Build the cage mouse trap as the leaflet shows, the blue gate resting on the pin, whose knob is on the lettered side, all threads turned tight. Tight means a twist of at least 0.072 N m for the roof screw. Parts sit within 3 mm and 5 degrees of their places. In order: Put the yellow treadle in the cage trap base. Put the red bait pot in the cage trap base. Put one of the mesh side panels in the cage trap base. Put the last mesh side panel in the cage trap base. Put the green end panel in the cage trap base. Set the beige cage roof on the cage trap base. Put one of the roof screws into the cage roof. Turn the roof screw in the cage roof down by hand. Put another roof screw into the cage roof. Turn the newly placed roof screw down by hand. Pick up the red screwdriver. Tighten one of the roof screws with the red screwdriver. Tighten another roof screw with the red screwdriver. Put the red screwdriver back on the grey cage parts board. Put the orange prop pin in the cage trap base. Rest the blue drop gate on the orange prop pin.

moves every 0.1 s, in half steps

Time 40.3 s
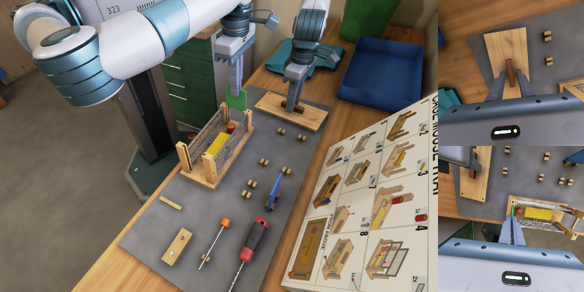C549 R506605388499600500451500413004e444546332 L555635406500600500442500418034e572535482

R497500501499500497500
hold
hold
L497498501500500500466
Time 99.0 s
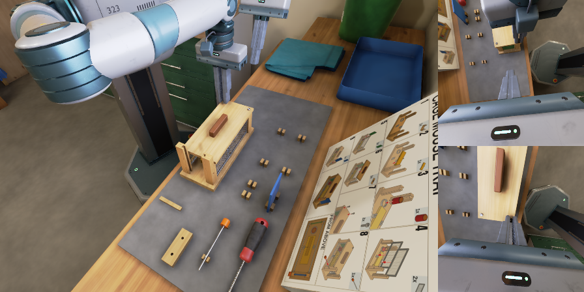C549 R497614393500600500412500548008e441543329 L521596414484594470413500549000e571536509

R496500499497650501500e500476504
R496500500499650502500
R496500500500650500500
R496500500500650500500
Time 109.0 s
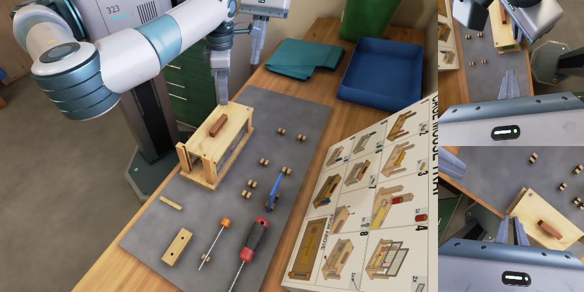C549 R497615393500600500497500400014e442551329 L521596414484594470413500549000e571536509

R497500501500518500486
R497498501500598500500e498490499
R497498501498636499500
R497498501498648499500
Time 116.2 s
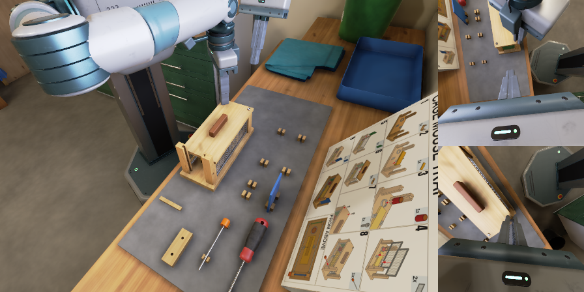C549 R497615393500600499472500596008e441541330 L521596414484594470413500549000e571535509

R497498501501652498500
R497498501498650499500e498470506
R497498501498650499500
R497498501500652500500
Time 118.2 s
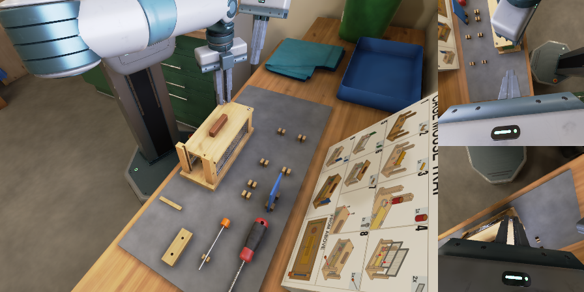C549 R497615393500600500591500541014e440534331 L521596414484594470413500549000e571536509

R497498501500348500500
R497498501500348500500
R498500499500348500500
R498500499500348500500
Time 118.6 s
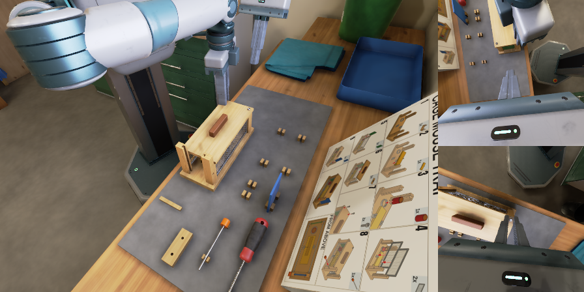C549 R497615393500600500519501598014e441538330 L521596414484594470413500549000e571536509

R498498499500350500500
R496498500500350500500e501522496
R497498501500348500500
R496500500500348500500
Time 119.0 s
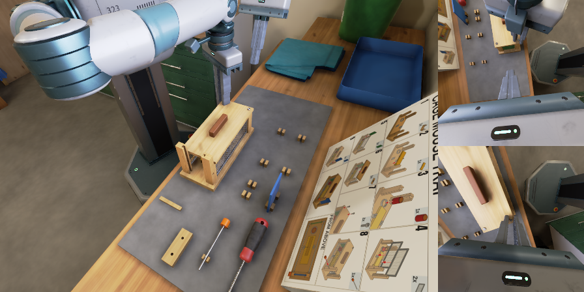C549 R497615393500600499438500579014e441542330 L521596414484594470413500549000e571536509

R497500501500348500500
R497498501502348501500
R498498499500348500500
R496498499500348500500e501516498
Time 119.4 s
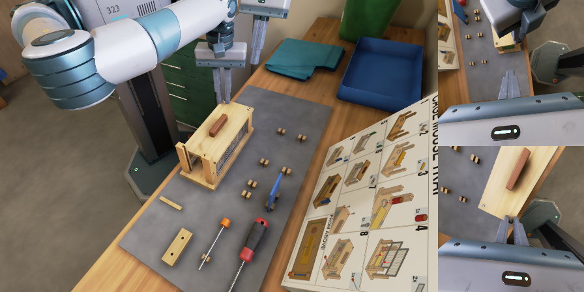C549 R497615393500600500400500505014e441546329 L521596414484594470413500549000e571536509

R498498499500348500500
R497498501500350500500
R497498501500350500500
R497498501500348500500
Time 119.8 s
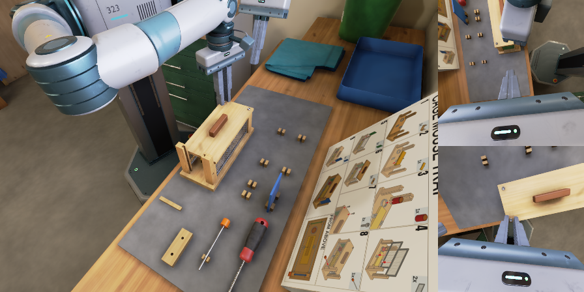C549 R497615393500600500430500428014e441549329 L521596414484594470413500549000e571535509

R497498501500348500500
R497498501500348500500
R496500499500354500500
R498500499500426500500
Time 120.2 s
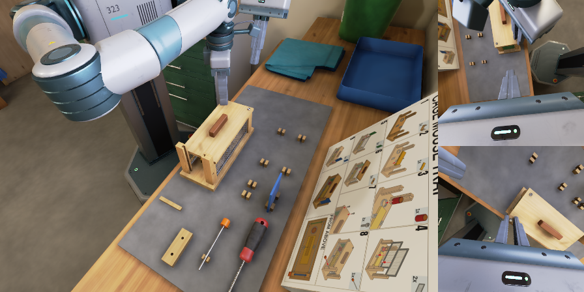C549 R497615393500600500497500400014e442552329 L521596414484594470413500549000e571535509

R498498499500518500486e503496503
R497498501498598499500
R497498501498636499500
R497498501498648499500
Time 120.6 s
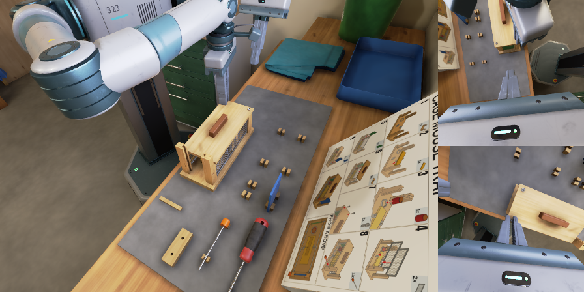C549 R497615393500600499461499408008e442551329 L521596414484594470413500549000e571535509

R497498501500650500500e499482502
R497498501500652500500
R497498501500652500500
R497498501500652500500
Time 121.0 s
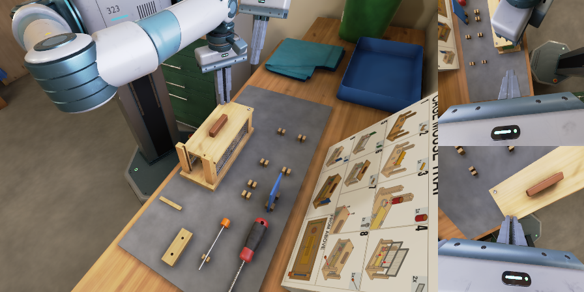C549 R497615393500600500405500469008e442548329 L521596414484594470413500549000e571536509

R497498501500652500500
R497498501500652500500
R496498500500652500500
R496498500500652500500
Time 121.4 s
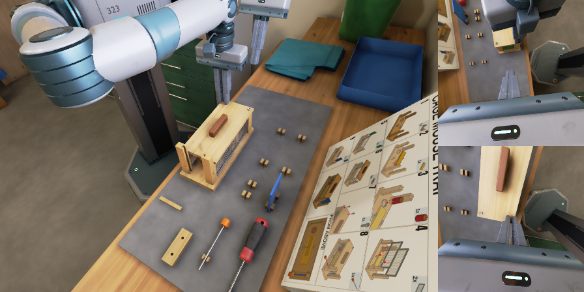C549 R497615393500600500414500551008e441545329 L521596414484594470413500549000e571536509

R496498500498652499500e500476504
R496498500498652499500
R496498500500652500500
R497498501500652500500
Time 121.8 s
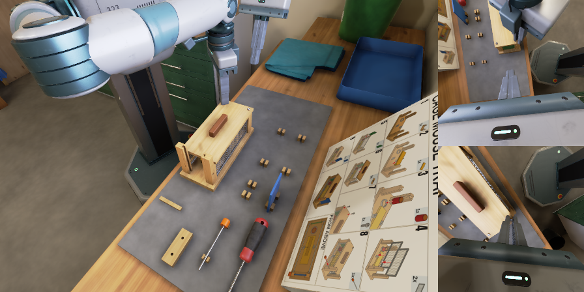C549 R497615393500600500482500598008e441541330 L521596414484594470413500549000e571535509

R497498501500652500500e500474506
R497498501500652500500
R497498501498652499500
R497498501498650499500
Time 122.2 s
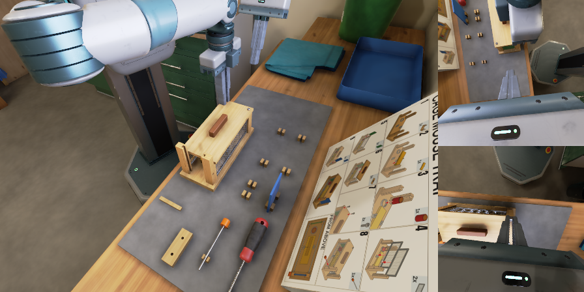C549 R497615393500600500554500584008e441537331 L521596414484594470413500549000e571536509

R497498501500650500500
R497498501500652500500
R497498501500652500500
R497498501500652500500
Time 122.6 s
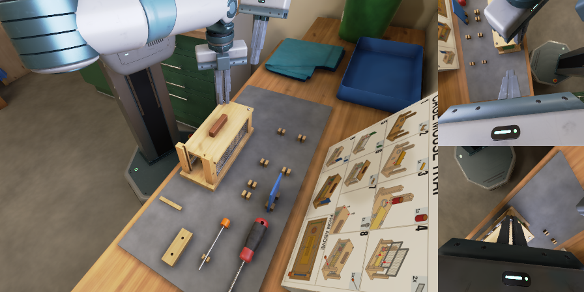C549 R497615393500600500600500504008e440533332 L521596414484594470413500549000e571536509

R497498501500622500500
R497498501500576500500
hold
hold
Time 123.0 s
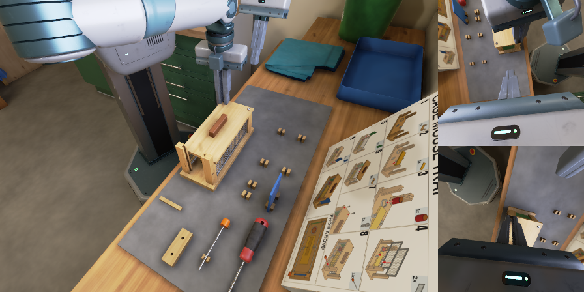C549 R497615393500600500592500462008e440530333 L521596414484594470413500549000e571536509

hold
hold
R497498501500454500510e503506499
R497498501500406500506
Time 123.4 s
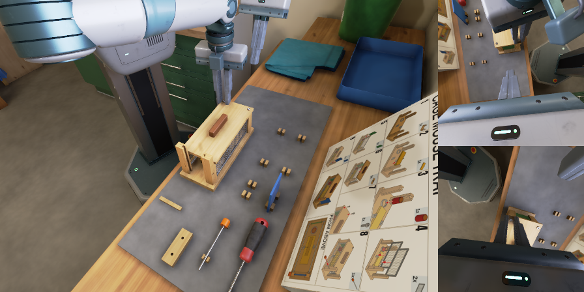C549 R497615393500600500596500472018e440530333 L521596414484594470413500549000e571536509

R497498501500366500500
R496498499500352500500
R498498499500350500500
R496498499500348500500
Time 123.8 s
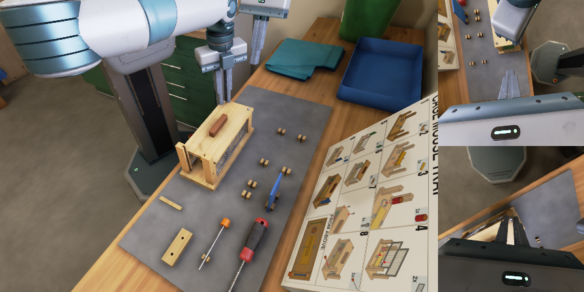C549 R497615393500600500586500550014e441534331 L521596414484594470413500549000e571535509

R497498501500348500500
R497498501500348500500
R497500501500348500500e503524497
R498498499500350500500
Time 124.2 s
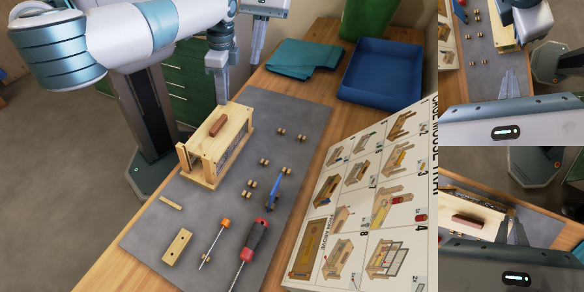C549 R497615393500600499519501598014e441539330 L521596414484594470413500549000e571535509

R498500499500350500500
R498498499500348500500
R497498501500348500500
R497498501500348500500
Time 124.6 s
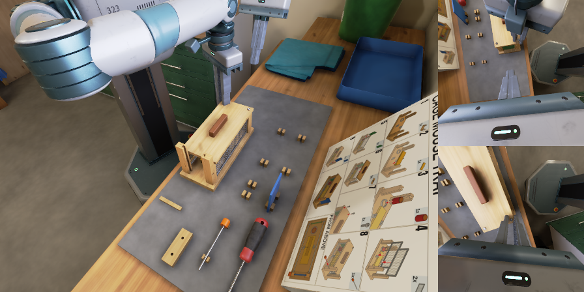C549 R497615393500600499438501579014e441542330 L521596414484594470413500549000e571536509

R496498500500348500500
R497498501502348501500
R496498499500348500500e501518498
R498500499500350500500
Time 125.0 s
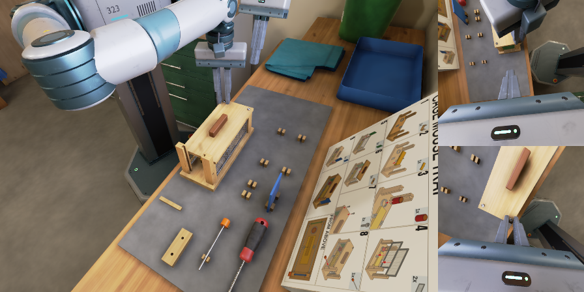C549 R497615393500600500400500505014e441546329 L521596414484594470413500549000e571536509

R498498499500350500500
R497498501500348500500
R497498501499348502500
R497500501500348500500
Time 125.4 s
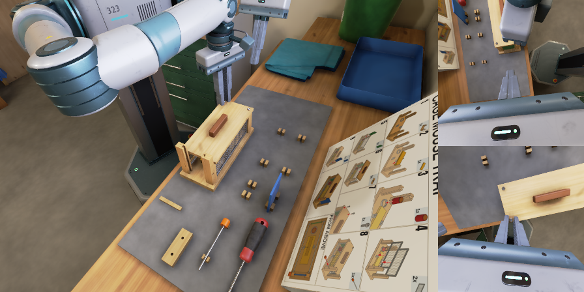C549 R497615393500600500430500428014e441549329 L521596414484594470413500549000e571536509

R497498501500348500500
R496498500500348500500e502510501
R496498500500354500500
R497498501500426500500
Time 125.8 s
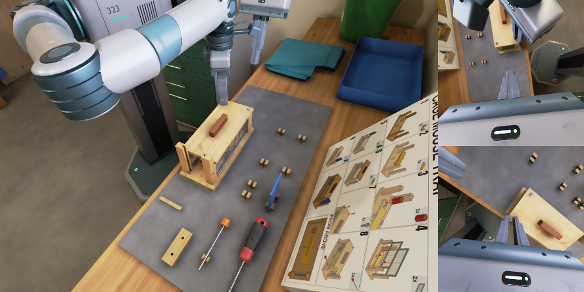C549 R497615393500600500506500400014e442551329 L521596414484594470413500549000e571536509

R497498501500518500486
R498498499500598500500
R498498499500636500500
R498498499500648500500
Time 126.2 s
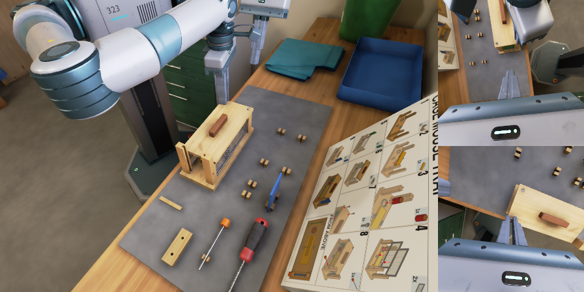C549 R497615393500600500461500408008e442551329 L521596414484594470413500549000e571536509

R498498499498650499500
R498498499498652499500
R498498499498652499500e499480502
R498498499500652500500
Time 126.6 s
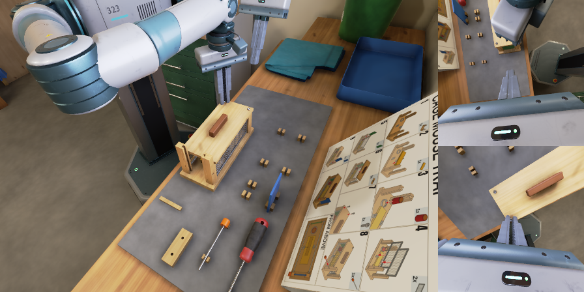C549 R497615393500600500405499469008e442548329 L521596414484594470413500549000e571536509

R498498499500652500500
R498498499498652499500
R498498499498652499500
R497498501498652499500
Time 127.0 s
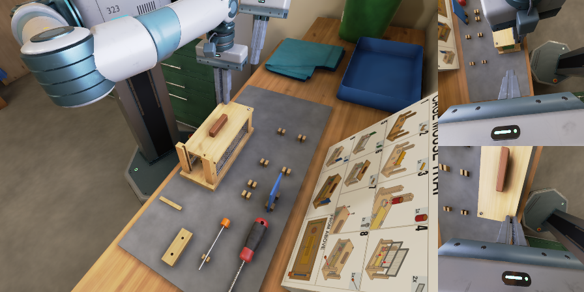C549 R497615393499600500409499542008e442545329 L521596414484594470413500549000e571536509

R497498501499652497500e496476500
R496498500499650497500
R496498500499650497500
R496498500500652500500
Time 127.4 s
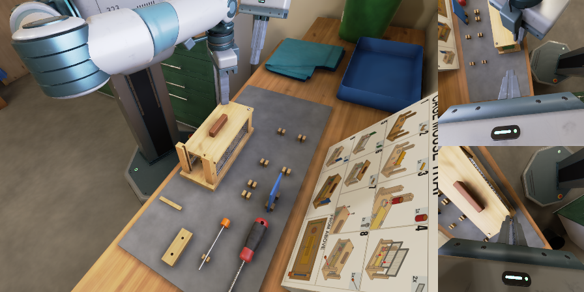C549 R497615393500600500482500598008e441541330 L521596414484594470413500549000e571536509

R496498500500652500500
R497498501500652500500
R497498501500652500500e500472506
R497498501500652500500
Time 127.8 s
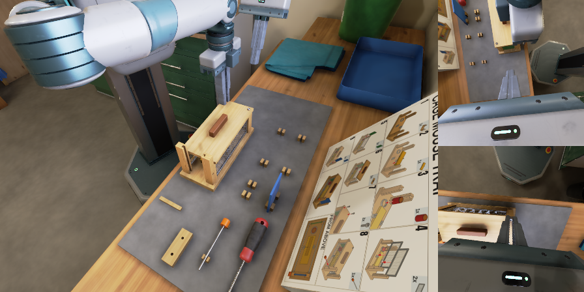C549 R497615393500600500563500578008e441538330 L521596414484594470413500549000e571536509

R497498501500652500500
R497498501500652500500
R497498501500652500500
R497498501500650500500
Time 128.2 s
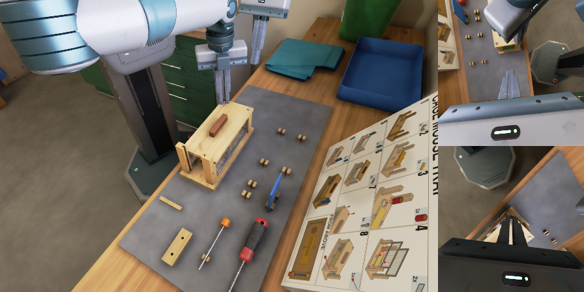C549 R497615393500600500600500504008e440533332 L521596414484594470413500549000e571536509

R497498501500622500500
R497498501500576500500
hold
hold
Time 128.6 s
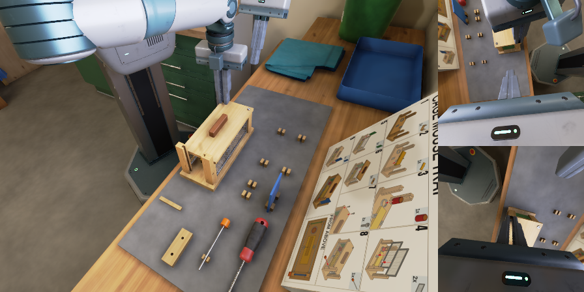C549 R497615393500600500592500461008e440530332 L521596414484594470413500549000e571536509

hold
hold
R496498499500452500510
R496498499500404500506
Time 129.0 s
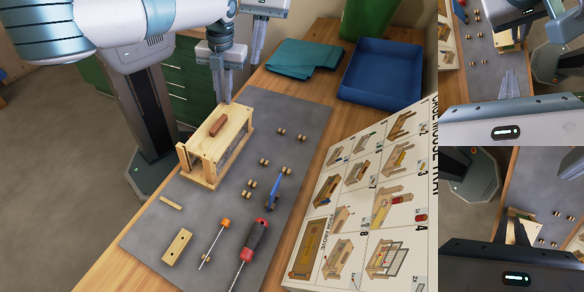C549 R497615393500600500596500472018e440530332 L521596414484594470413500549000e571536509

R496498499500366500500e504526495
R497498501500354500500
R497498501500350500500
R497498501500352500500
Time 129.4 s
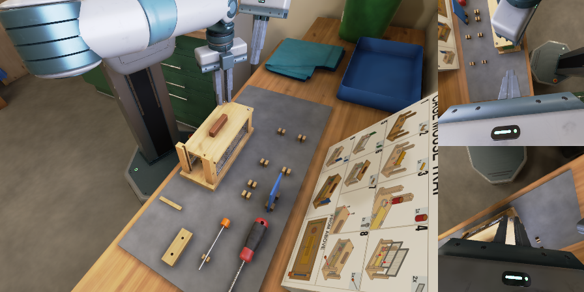C549 R497615393499600500586501550015e441534331 L521596414484594470413500549000e571535509

R498498499500416500500
R498498499500508500486
R497500501500590500500
R497500501498634499500
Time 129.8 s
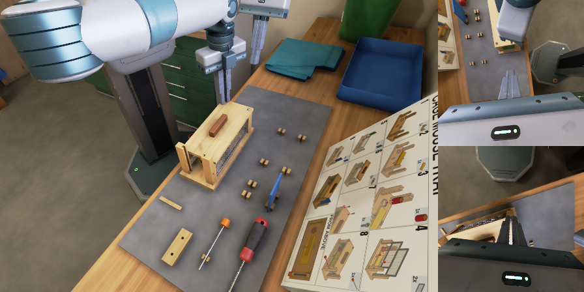C549 R497615393499600500582501557008e441536331 L521596414484594470413500549000e571535509

R497500501498648499500e499470508
R497500501498652499500
R498500499500632500500
R498500499500586500500
